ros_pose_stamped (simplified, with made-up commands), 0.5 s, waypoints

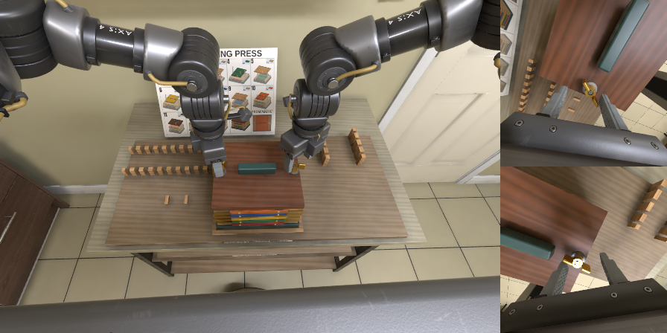R 472 -148 203, 0 -1 -100, 55 -84 1, 60. L 480 63 204, 1 0 -100, -98 -17 0, 60. Base. Camera 119 -4 726, 55 -3 -84, -6 -100 0
right_pose: {position: {x: 0.4724, y: -0.1484, z: 0.2028}, orientation: {x: 0.958, y: 0.287, z: -0.003, w: 0.005}}
right_gripper: {position: 0.0596}
left_pose: {position: {x: 0.4796, y: 0.0627, z: 0.2042}, orientation: {x: -0.766, y: 0.643, z: -0.003, w: 0.000}}
left_gripper: {position: 0.0601}
base: {forward: 0.0000, left: 0.0000, turn_left: 0.000}

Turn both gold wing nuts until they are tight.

right_pose: {position: {x: 0.4954, y: -0.1893, z: 0.2032}, orientation: {x: 0.940, y: 0.340, z: -0.002, w: 0.003}}
left_pose: {position: {x: 0.5274, y: 0.0582, z: 0.2030}, orientation: {x: -0.793, y: 0.609, z: -0.001, w: 0.000}}
left_gripper: {position: 0.0600}
base: {forward: -0.0002, left: 0.0000, turn_left: 0.001}
